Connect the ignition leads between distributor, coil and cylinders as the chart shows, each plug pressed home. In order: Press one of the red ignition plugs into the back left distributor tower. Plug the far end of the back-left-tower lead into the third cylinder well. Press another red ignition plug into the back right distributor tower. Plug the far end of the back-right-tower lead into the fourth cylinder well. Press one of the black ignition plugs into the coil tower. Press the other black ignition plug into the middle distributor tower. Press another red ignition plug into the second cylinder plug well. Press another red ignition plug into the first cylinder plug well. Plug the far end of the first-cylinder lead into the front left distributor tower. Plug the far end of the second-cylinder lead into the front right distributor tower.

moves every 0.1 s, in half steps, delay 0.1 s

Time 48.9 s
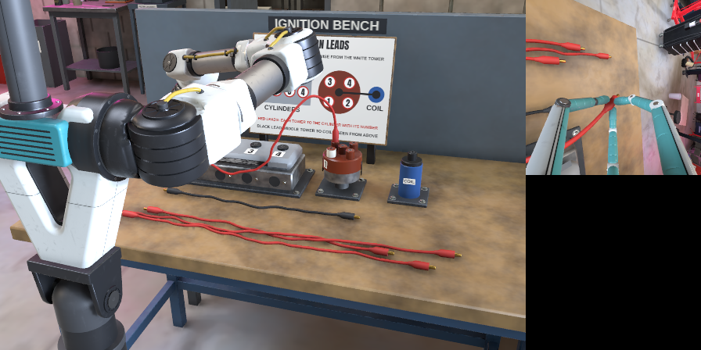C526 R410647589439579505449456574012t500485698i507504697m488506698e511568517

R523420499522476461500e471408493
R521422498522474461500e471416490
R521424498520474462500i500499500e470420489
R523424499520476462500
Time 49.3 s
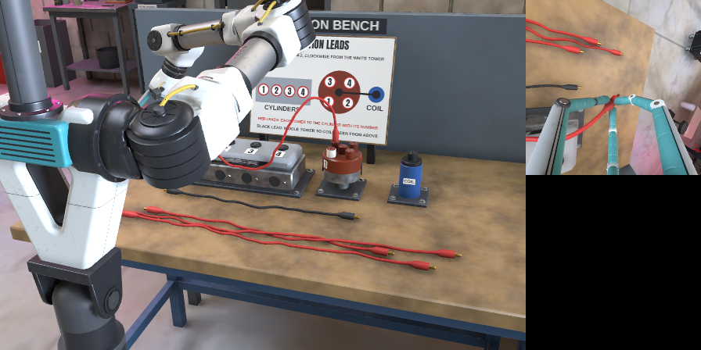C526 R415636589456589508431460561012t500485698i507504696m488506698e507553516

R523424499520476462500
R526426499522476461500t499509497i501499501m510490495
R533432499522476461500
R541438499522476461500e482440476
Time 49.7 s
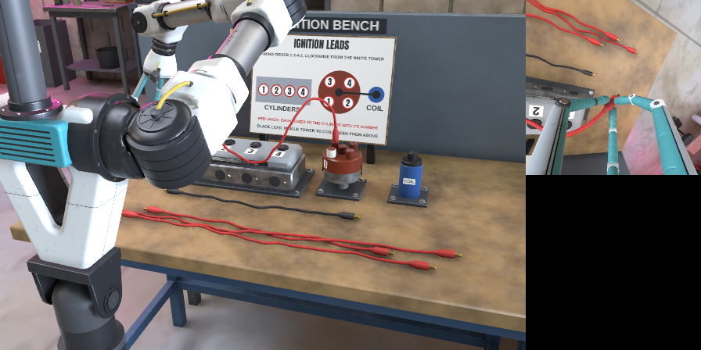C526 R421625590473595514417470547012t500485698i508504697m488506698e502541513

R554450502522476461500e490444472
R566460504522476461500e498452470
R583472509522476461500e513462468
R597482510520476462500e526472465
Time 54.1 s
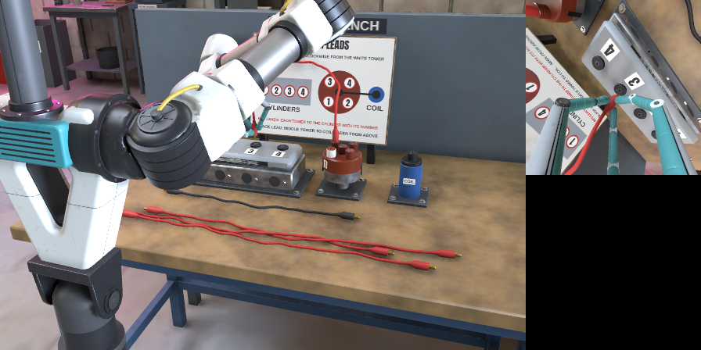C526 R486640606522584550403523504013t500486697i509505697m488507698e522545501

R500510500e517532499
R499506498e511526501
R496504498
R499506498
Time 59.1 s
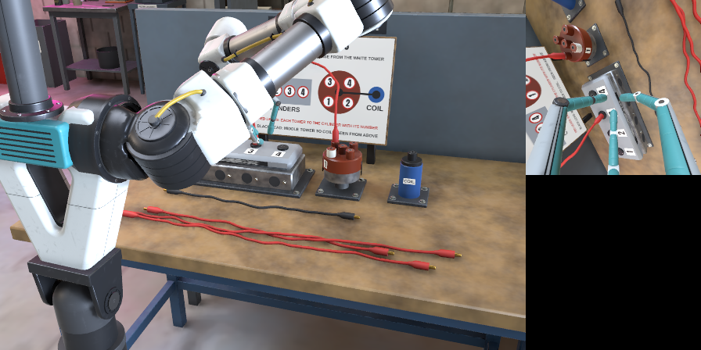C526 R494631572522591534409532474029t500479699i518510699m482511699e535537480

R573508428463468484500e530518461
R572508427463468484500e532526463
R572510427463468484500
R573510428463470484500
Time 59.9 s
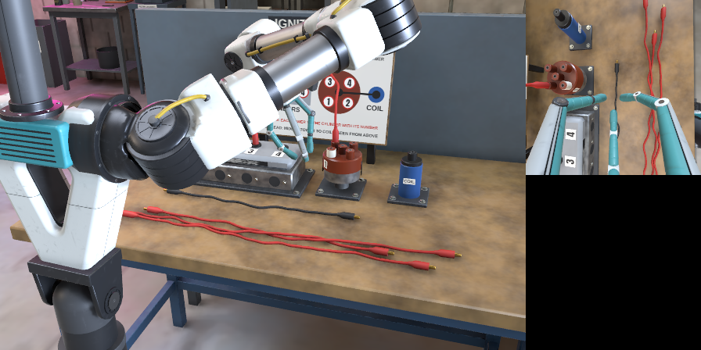C526 R519635547531595505430527434029t500478699i518510699m482511699e544543468

R570510425463470484500
R570510428463470484500
R570512428463470484500e512508471
R570512428463468484500e512510471
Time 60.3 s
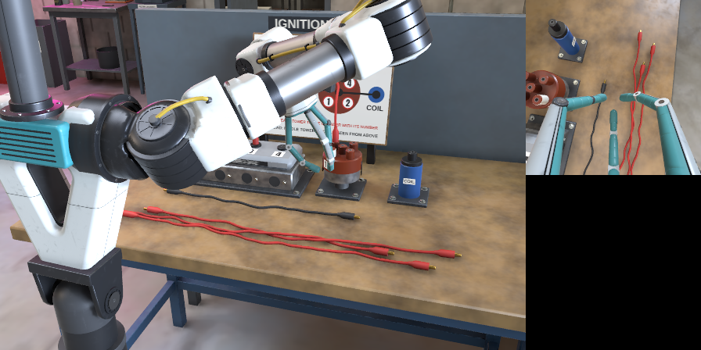C526 R531637535539592493444517419029t500478699i518510699m482511699e547545464

R570510428463468484500
R569512426463468484500e520530465
R570516425463470484500e525546461
R572522424463470484500e525550458
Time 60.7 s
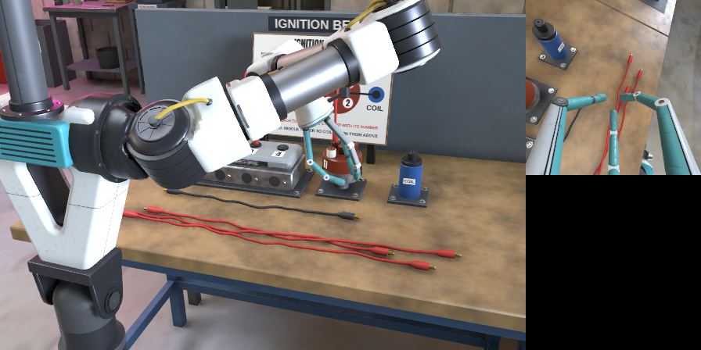C526 R544639523549585483461504408029t500478699i518510699m482511699e549547459

R575528421463470484500e524554457
R575538418463470484500e526564450
R577552417463470484500e528582443
R577564417463470484500e528600434
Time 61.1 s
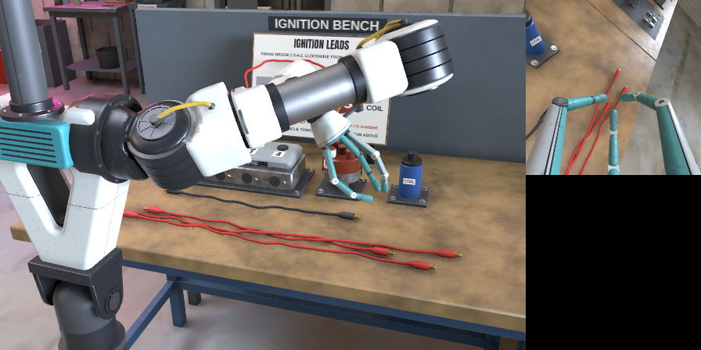C526 R557643510559577475476487404030t500478699i518510699m482511699e553555452

R575574418466472484500e526608428
R571578419470474486500e518604428
R563576429474478488500e509590433
R553570439478480490500e505568441
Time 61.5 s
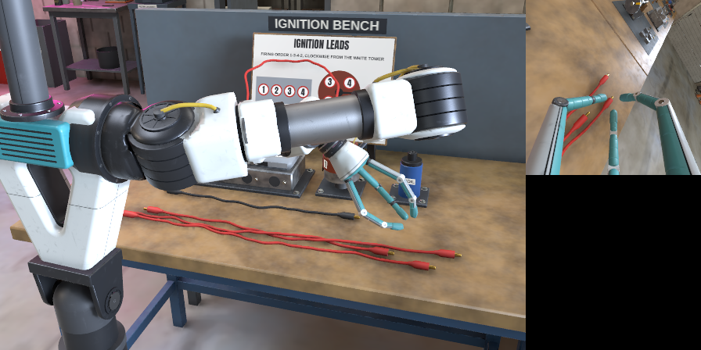C526 R570653498569567471490470405030t500478699i518510699m482511699e557571442

R539558454485484492500e501552455
R529544466489488493500e500534469
R516526479e499524477
R507512489e500510487
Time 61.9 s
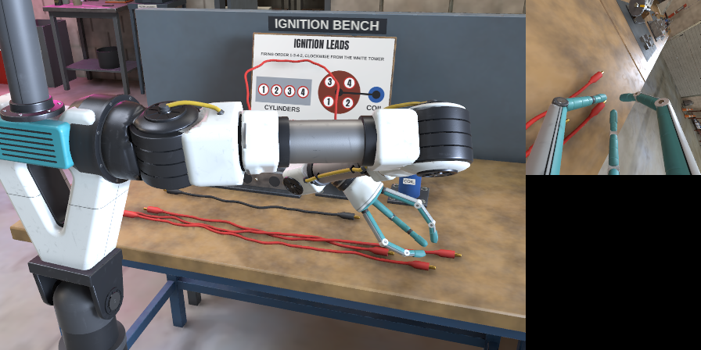C526 R578663489574560472497461408030t500478699i518510699m482511699e558580434

hold
hold
hold
hold
hold
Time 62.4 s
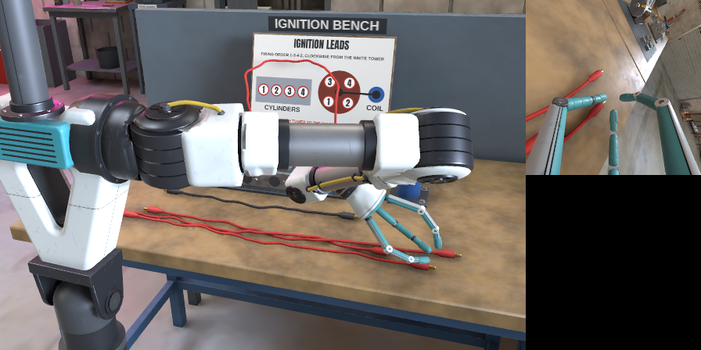C526 R579665488575560472498460408030t500478699i518510699m482511699e558582433

hold
R497496500
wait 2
R491502502
R487510503
R480522507499500498500
R477530507
R478534508
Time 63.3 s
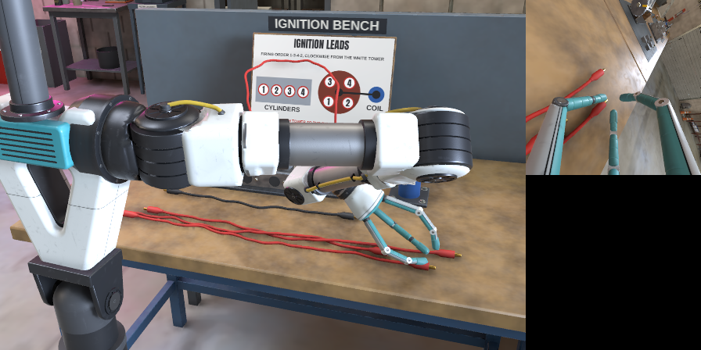C526 R578667489575559472498460409030t500478699i518510699m482511699e558582435

R483536504
R488532502
R493526501
R496516501
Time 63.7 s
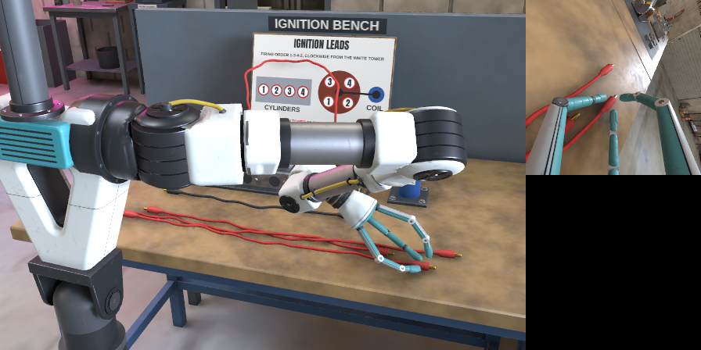C526 R576672490576559472497459409030t500478699i518510699m482511699e557584440

R496510498500502500500
Rt500500501i498499500m501498500
Rt500502500i493496498m505495498
Rt500509498i485492495m513490495
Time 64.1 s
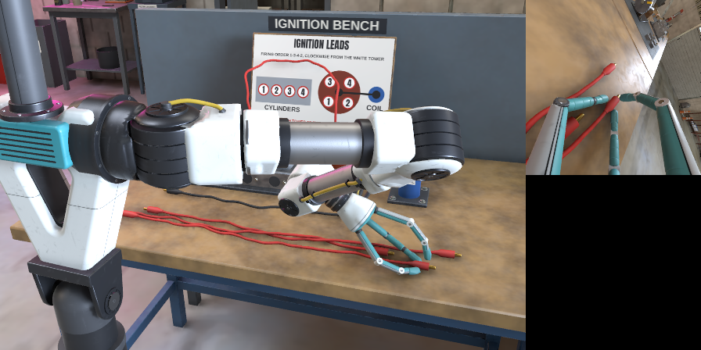C526 R575674490576558472496460408026t500482698i518510699m483512699e557584442

Rt500513496i480489493m518487493
Rt500506498i492495497m510493497
Rt500506498
Rt500511496i488494495m514489494
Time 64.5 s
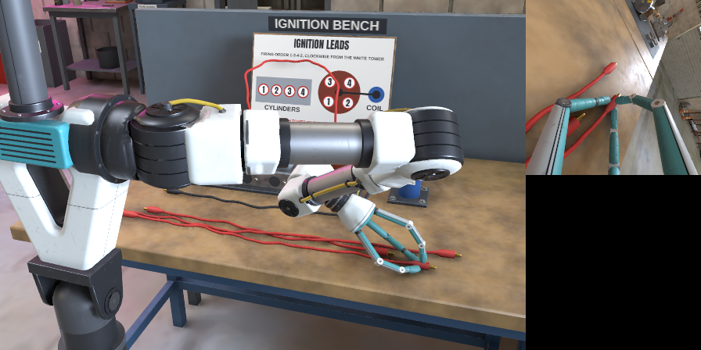C526 R575674490576558471496460409013t500486697i509505697m489508698e557585442

Ri487493495
Rm515488493
hold
hold
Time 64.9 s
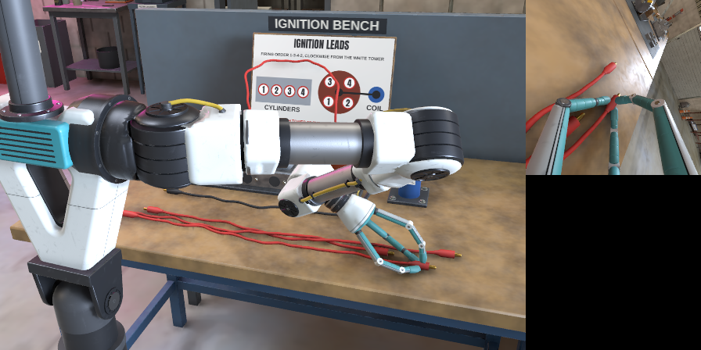C526 R575674490576558471496459409012t500487697i509505697m489508698e557585442

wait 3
Ri486494495m514487494
hold
hold
R497488497
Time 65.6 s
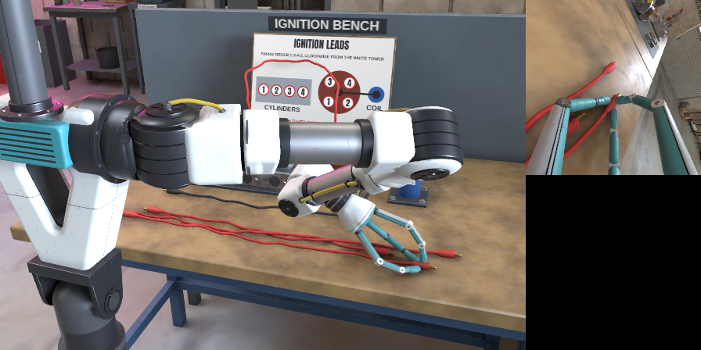C526 R575674490576558471496459409012t500487697i509505697m489508698e557585442

R497470497501500502500
R497444503504502505500
R498422510506504508500t500506498i497498499m509490495
R495404525512508514500i500500501m509489495
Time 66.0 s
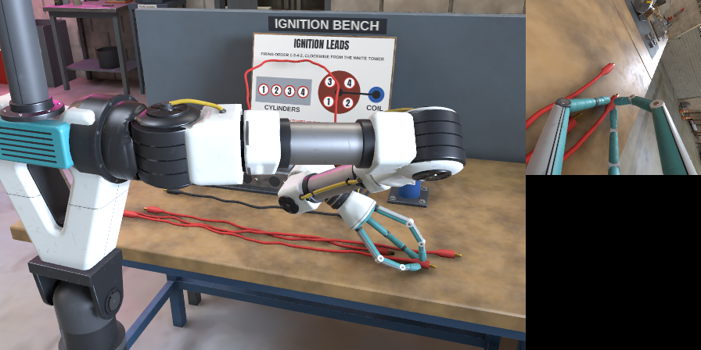C526 R575671490575559471497460409009t500487697i505503696m488508698e557584440

R495396538520514520500t500507498i502501501
R493394550526518525500
R493398553529520528500e501460473
R491402557530520530500i499499500m508489496
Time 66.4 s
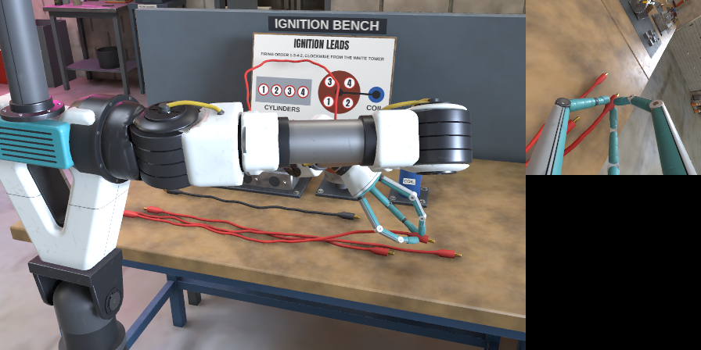C526 R574657495568568473494468406011t500486697i506504696m488507698e558579434

R491408560531522531500
R490414563531522531500
R491422567533522533500
R491430573533520533500
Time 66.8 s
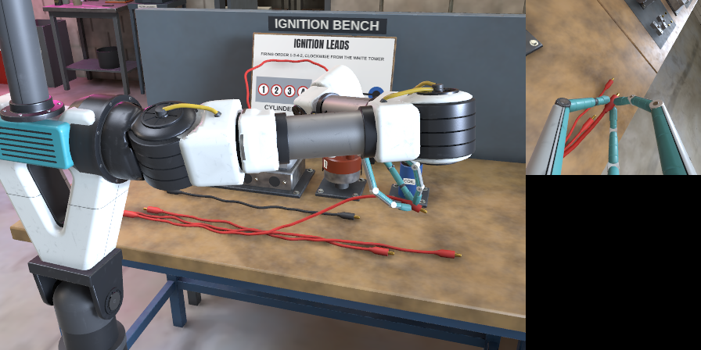C526 R572644505552583478487482402011t500486697i506504696m488507698e557573433

R491438576533520533500
R489446580533520533500
R489456583533520533500i500499500m509489495
R487464587533522533500
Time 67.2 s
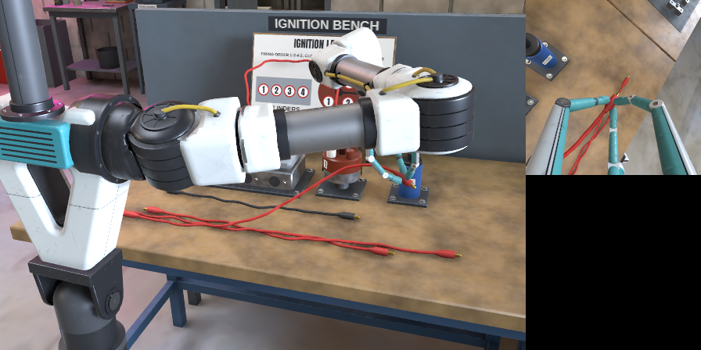C526 R570635518534593489478496403011t500486697i507504696m488507698e557569435

R487472590531522531500e498486528
R486478595531522531500e497488531
R485482597531520531500t499509497i501500500m508488495e496486529
R485484597533520533500e497494531
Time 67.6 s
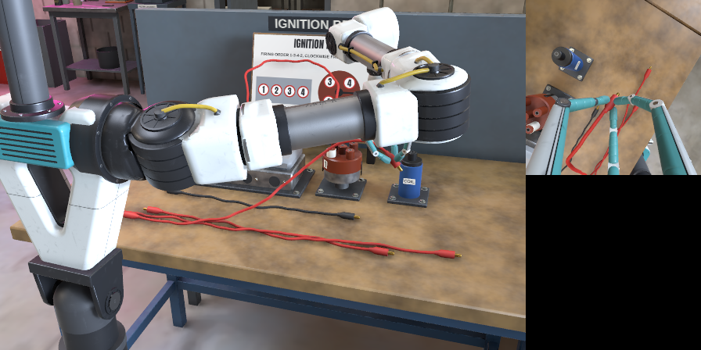C526 R567630533517599502466508406011t500485698i507503697m488507698e557567440

R485486597533520533500e498500528
R485486597533522533500e498504528
R485488597533522533500e498506528
R485488597534522531500
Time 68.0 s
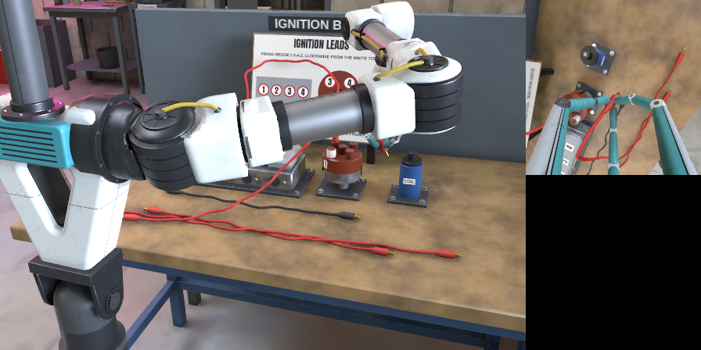C526 R564629550500598518454516413012t500486697i508504697m488507698e556566445

R482490599534522531500
R477500603533520530500
R472510607530520530500
R469522600525516523500
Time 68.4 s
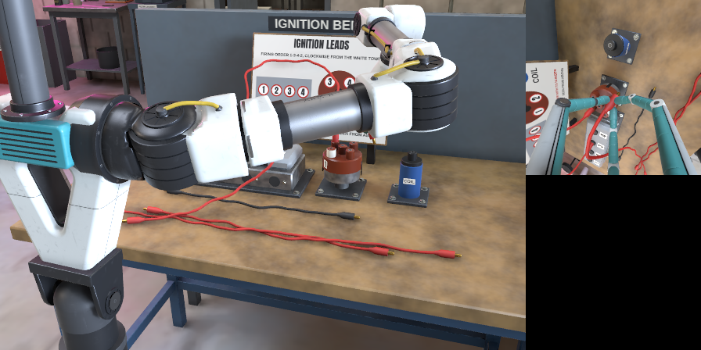C526 R561627567487593535441521422012t500486697i508504697m488507698e556567450

R467526588520512520500e492516546
R471526569516508513500t499510497i497498500m511487494
R476522552511506509500t499509498i500499501m509488495
R485514529t499509497
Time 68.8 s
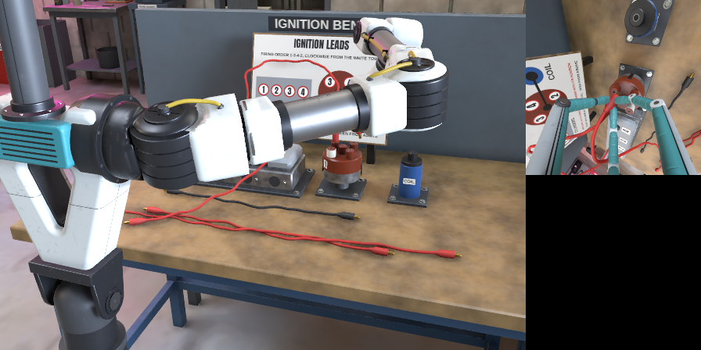C526 R556631582479586547433522429012t500486697i508504697m489507698e554569457

R490506513t499509497
Rt499509497i499500499
hold
hold
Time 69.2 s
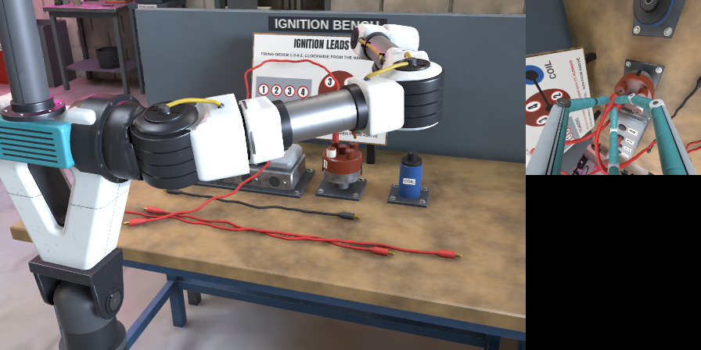C526 R554633587478584549431522431012t500486697i509503697m489508698e554570460

hold
hold
hold
hold
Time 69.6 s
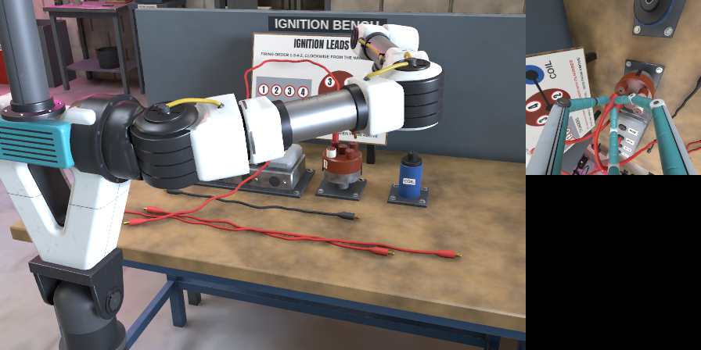C526 R554633587478584549431522431012t500486697i509503697m489508698e554570460

hold
hold
hold
hold
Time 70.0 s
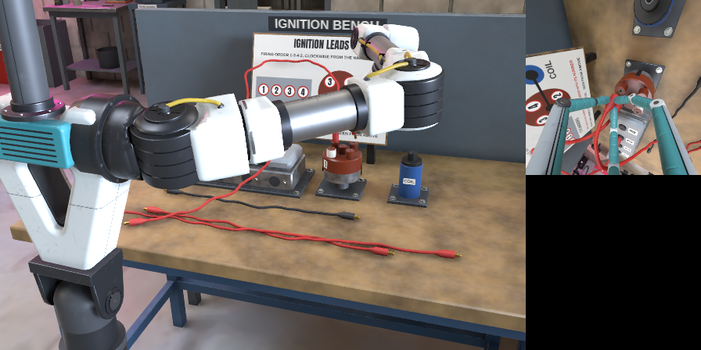C526 R554633587478584549431522431012t500486697i509503697m489508698e554570460

Rt499509497i500501500
hold
hold
hold
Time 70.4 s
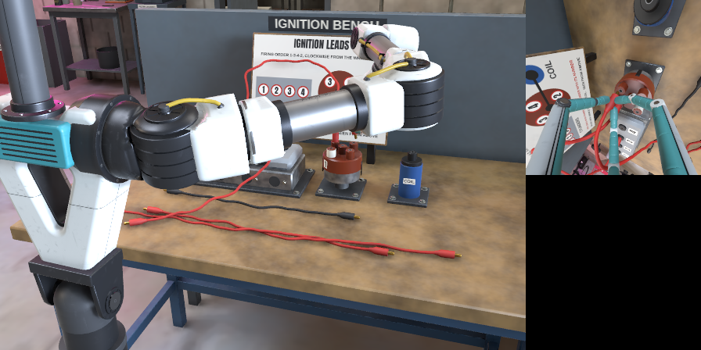C526 R554633587478584549431522431012t500486697i509504697m489508698e554570460

hold
hold
hold
hold
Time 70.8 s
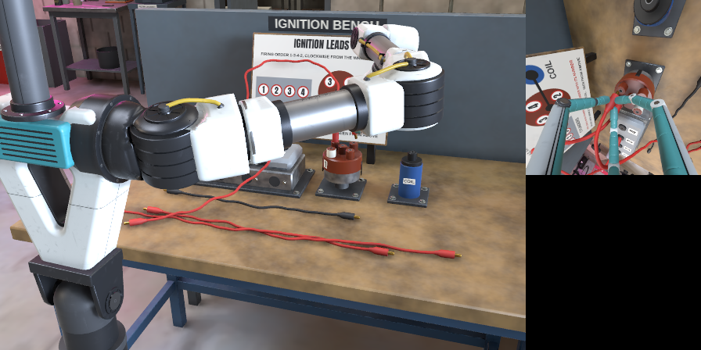C526 R554633587478584549431522431012t500486697i509504697m489508698e554570460

hold
hold
hold
hold
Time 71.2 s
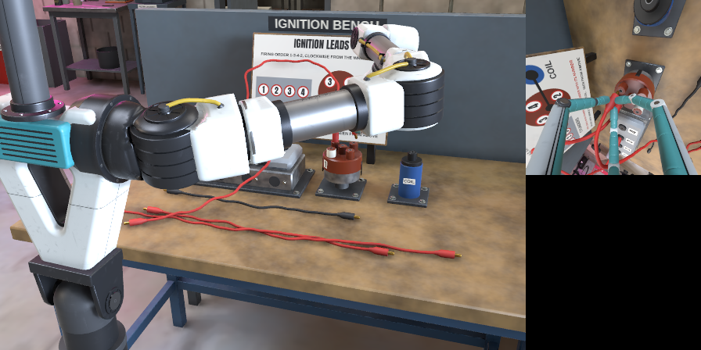C526 R554633587478584549431522431012t500486697i509504697m489508698e554570460

hold
hold
hold
hold
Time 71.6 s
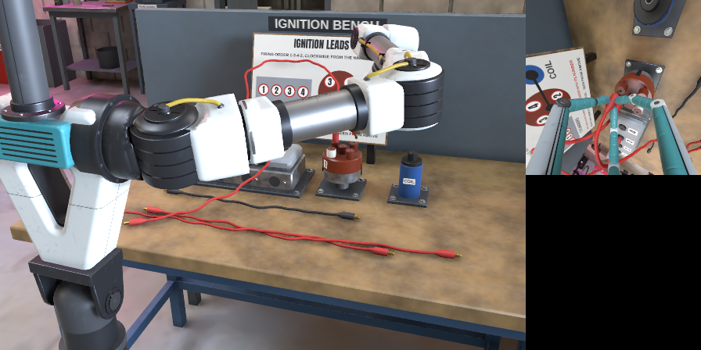C526 R554633587478584549431522431012t500486697i509504697m489508698e554570460

hold
R497500497503504503500
R496502495505510509500
R496504493509514514500
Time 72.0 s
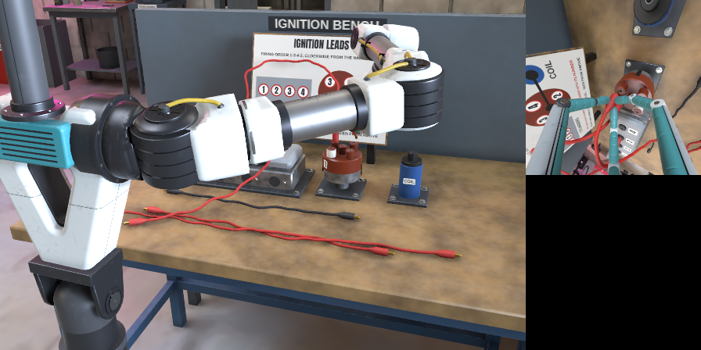C526 R554633587478584549431522431012t500486697i509504697m489508698e554570459

R496504493510516515500
R498506491509516516500
R498506491509514516500
R498504494509514516500
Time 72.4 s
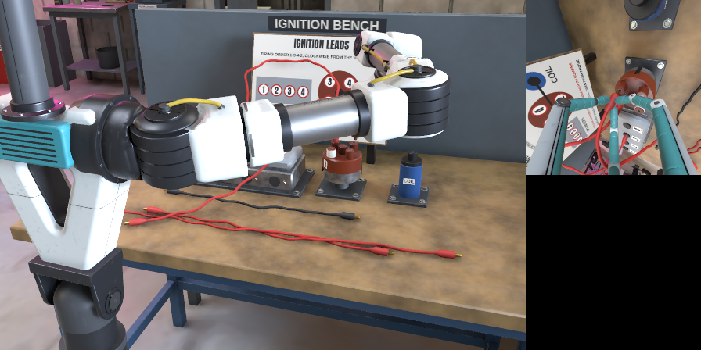C526 R554634586476580555424520438012t500486697i509504697m489508698e555572455

R498502494507510512500
R496500495506508508500
Ri497499499
R496498498501502502500t500506499i495498499m506491497
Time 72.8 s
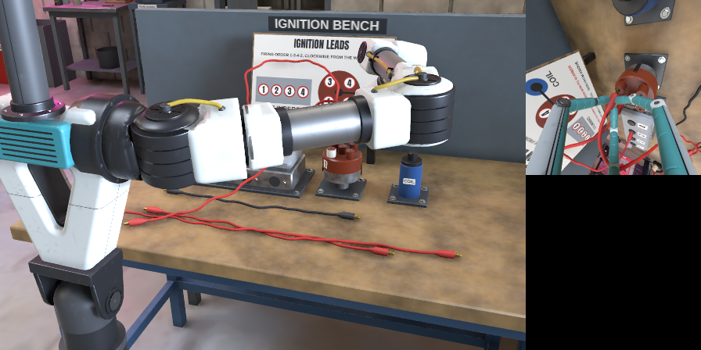C526 R554635586474576560419516444012t500486697i509504697m489508698e556574452

Rt499507498i497499499m506489496
Rt499508498i498498499m507488496
Rt499509497i499499499
Rt499509497
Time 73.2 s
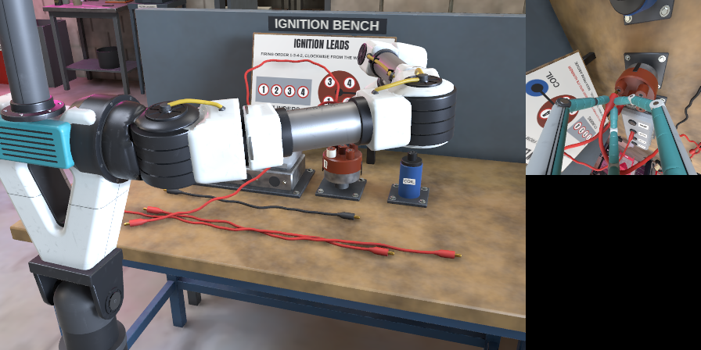C526 R554635586474575560418516445011t500485698i507504696m489508698e556575451

Rt499509497
hold
hold
hold
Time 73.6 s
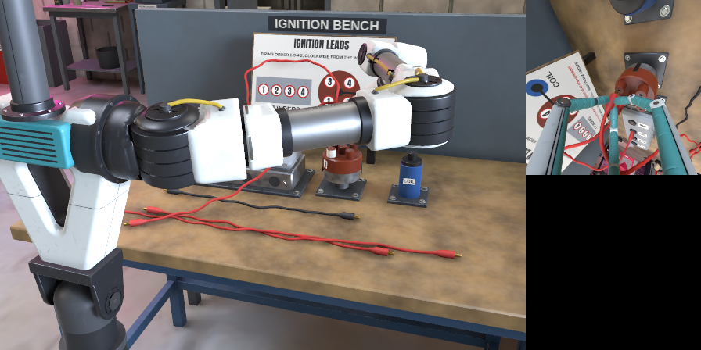C526 R554635586474575560418516445011t500485698i507503696m489508698e556575451

Rt499509497i500499500m507487495
hold
hold
hold
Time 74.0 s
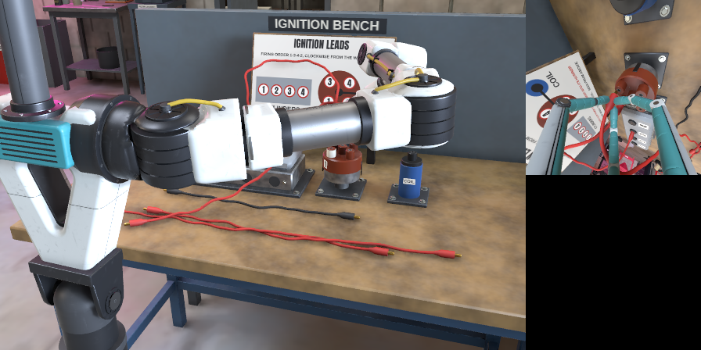C526 R554635586474575560418516445011t500485698i508503696m489508698e556575451

hold
hold
hold
hold
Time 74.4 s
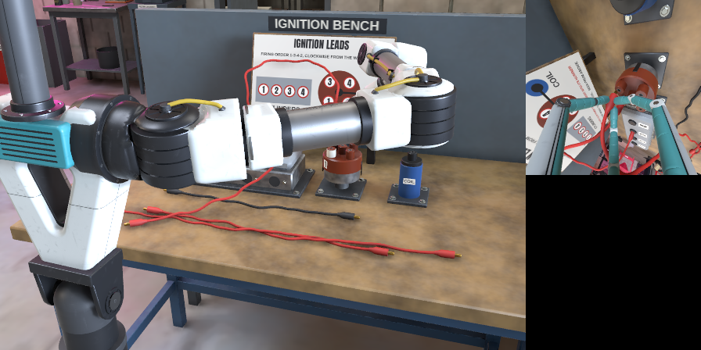C526 R554635586474575560418516445011t500485698i508503696m489508698e556575451

hold
hold
R497496500496502501500
R496494501490506501500
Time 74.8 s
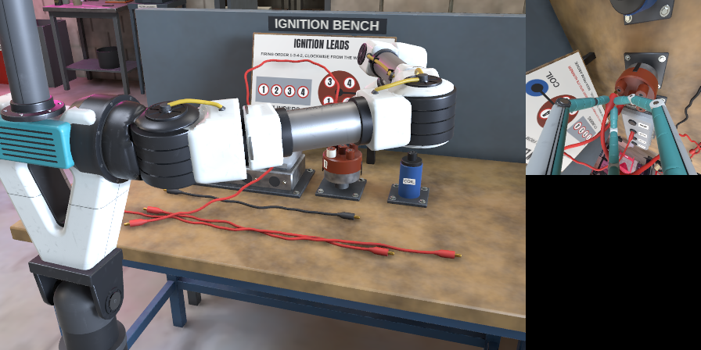C526 R554635586474575560418516445011t500485698i508503696m489508698e556575451

R494494502487508500500
R491494502484510500500
R493494501486508502500t499510497i501499500m506488496
R493494501488508502500
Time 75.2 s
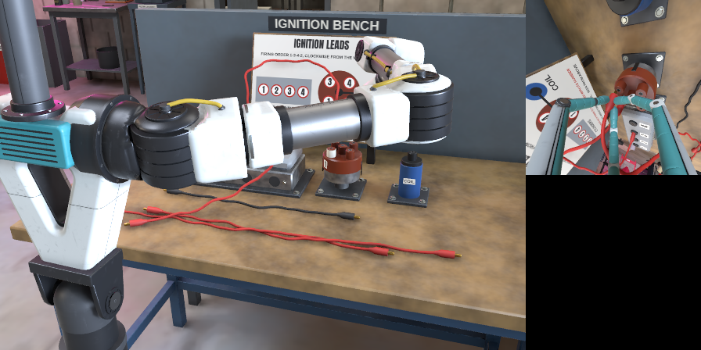C526 R554635586476579557416512447011t500485698i508503696m489508698e556573454

R496496501491506502500
Rt500507498i496500499m506491497
Rt500505499i498502500m504493498
Ri502503501m502493498
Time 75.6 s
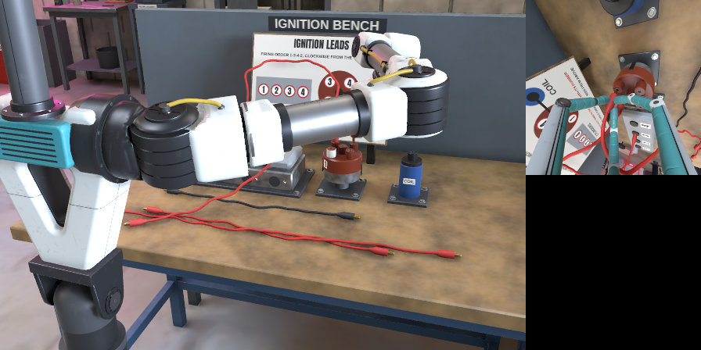C526 R554635586477581553414509449012t500485698i508502696m489508698e555572456

Rt500507498i501501500m504491497
Rt500505498i499500500m504492497
R496496498
hold
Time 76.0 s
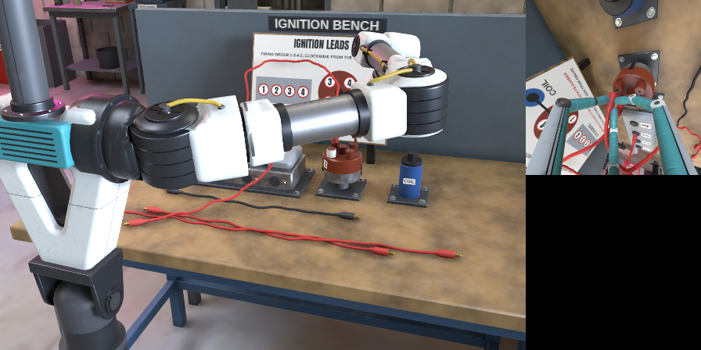C526 R554635586477582553414508449013t500485698i508504696m488508698e555572456

Rm504493498
hold
Rt500506498i499499499
Rm505492497
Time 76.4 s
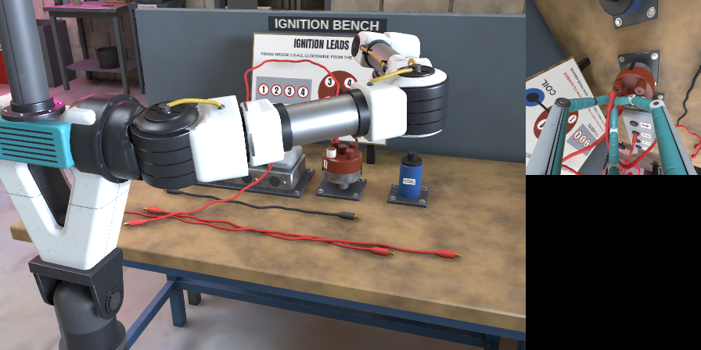C526 R554635586477582553414508449012t500485698i507504697m488508698e555572456

hold
Ri499500500
Rt500505499i498499500m507495498
Ri499500500m505496498
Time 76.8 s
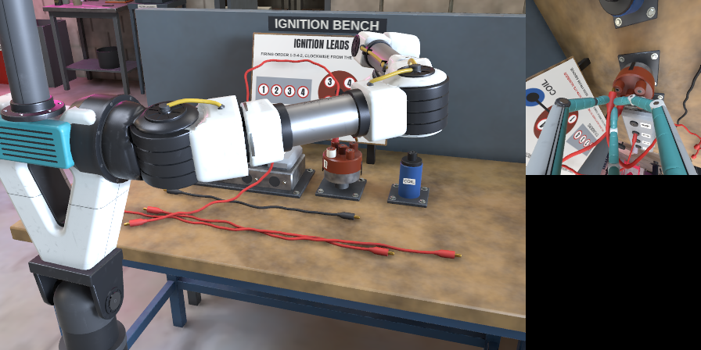C526 R554635586477582553414508449011t500485697i507504696m488508698e555572456

hold
Rt500507499i496498499m507493497
Rt500508498i494497498m509491496
Rt500509498i493496498m511490496
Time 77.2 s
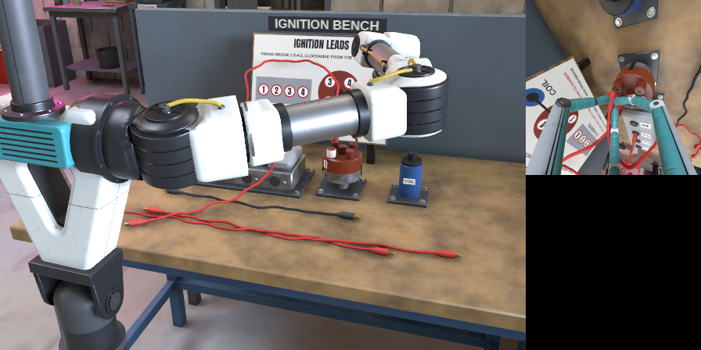C526 R554635586477582553414508449011t500486698i507504696m489510698e555572456

Rt500510498
Ri493496498
Rt500511497i492496497m511490495
hold
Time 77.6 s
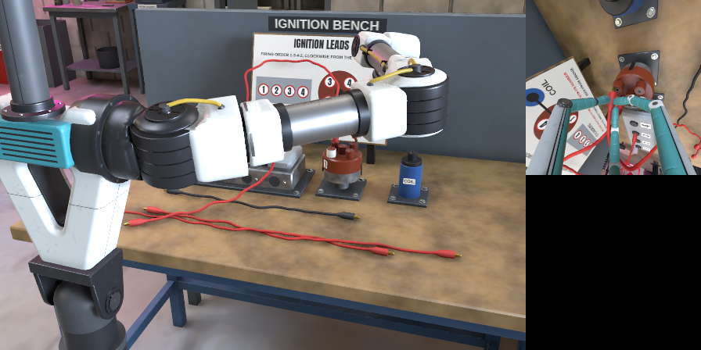C526 R554635586477582553414508449010t500486699i506503697m490510699e555572456

hold
R496496498500506503500
R496496498499512508500
R496496498498518513500
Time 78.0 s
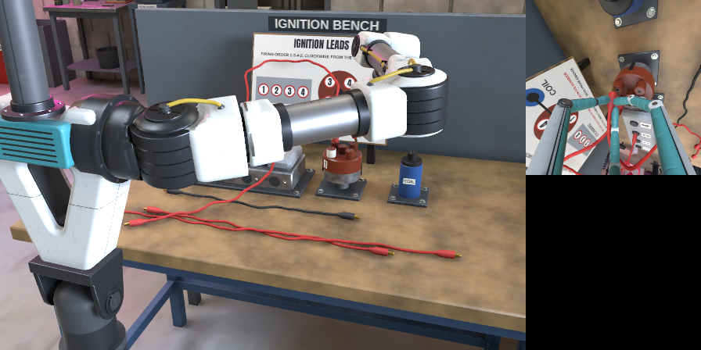C526 R554635586477581553414508450010t500486699i506503697m490510699e555572456

R496496498497520515500e502498496
R496496498497522518500
R496494498497524518500
R495496497497524518500
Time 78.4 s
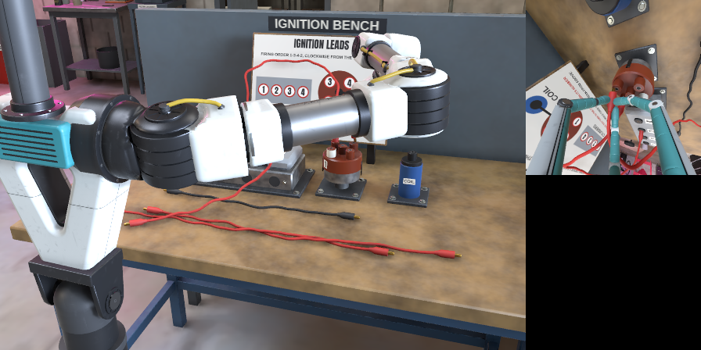C526 R553634586476580554409501459010t500486699i506503697m490510699e555572456

R495496497499522517500
R496496498499518514500
R496496498498516513500
R496496498499510508500
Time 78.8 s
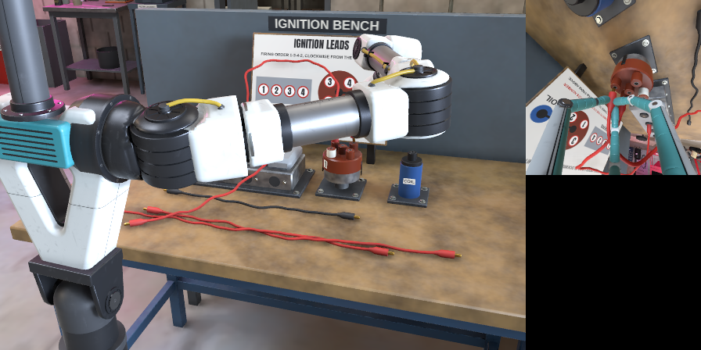C526 R553634586475579556405491470010t500486699i506503697m490510699e555572454

hold
hold
hold
hold
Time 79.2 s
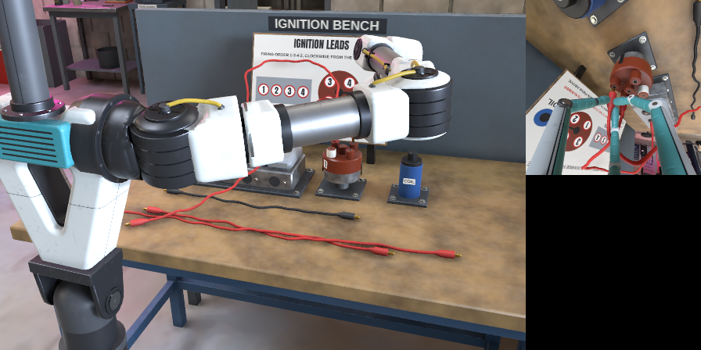C526 R553634586475578557404488475010t500486699i506503697m490510699e556572454

hold
R496496498
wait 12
R497496500496502501500
R499494498493506501500
R497492500491506502500
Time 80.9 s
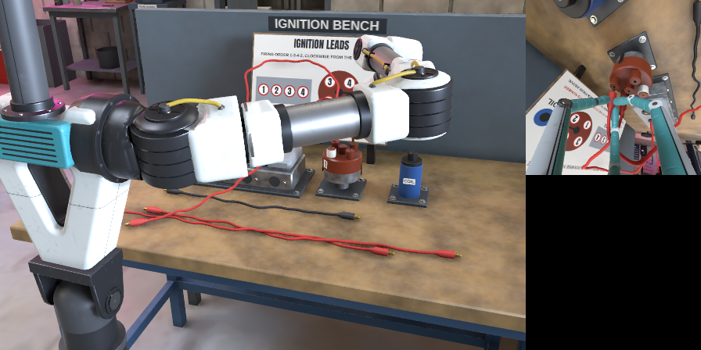C526 R553634586475578557404488475010t500486699i506503697m490510699e556572454

R499492498493506501500
R499494498496504501500
hold
hold
